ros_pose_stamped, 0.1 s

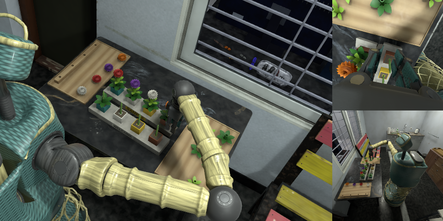R 536 -398 171, 0 1 -100, -100 5 0, 32. Base. Camera -382 -664 1428, 60 20 -77, 48 -86 15
pose: {position: {x: 0.5357, y: -0.3980, z: 0.1709}, orientation: {x: -0.689, y: 0.725, z: 0.005, w: 0.005}}
gripper: {position: 0.0321}
base: {forward: 0.0000, left: 0.0000, turn_left: 0.000}

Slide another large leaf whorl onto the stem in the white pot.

pose: {position: {x: 0.5527, y: -0.4441, z: 0.1475}, orientation: {x: -0.689, y: 0.725, z: 0.001, w: 0.002}}
base: {forward: -0.0001, left: 0.0000, turn_left: 0.000}
